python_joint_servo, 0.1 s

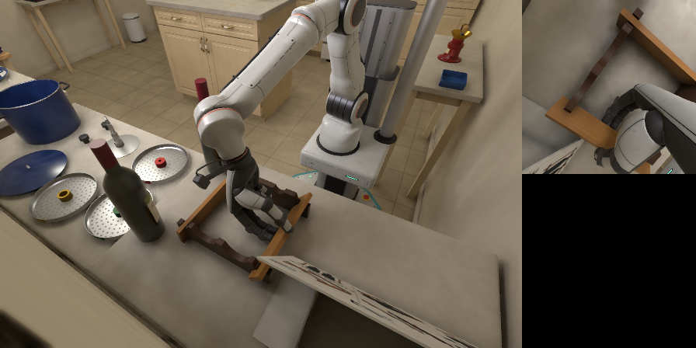R joints 12 20 92 -7 89 46, 614 24 52, -2 83 -55, -2 -55 -83, 49, tips 20 30 177, 34 99 178, 9 100 178, -14 61 79, -31 60 72. Torso joints 376. Base. Camera 916 182 595, -58 -38 -72, -52 85 -3
arm.servo_j([0.213, 0.341, 1.610, -0.117, 1.554, 0.794])
arm.gripper.move(0.049)
arm.move_thumb(0.020, 0.030, 0.177)
arm.move_index(0.034, 0.099, 0.178)
arm.move_middle(0.009, 0.100, 0.178)
arm.move_ring(-0.014, 0.061, 0.079)
arm.move_little(-0.031, 0.060, 0.072)
torso.move(0.376)
base.move(0.000, 0.000, 0.000)

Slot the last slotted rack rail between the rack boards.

arm.servo_j([0.179, 0.313, 1.616, -0.176, 1.532, 0.860])
arm.gripper.move(0.053)
arm.move_thumb(0.020, 0.027, 0.177)
arm.move_index(0.034, 0.101, 0.178)
arm.move_middle(0.009, 0.101, 0.178)
arm.move_ring(-0.015, 0.061, 0.079)
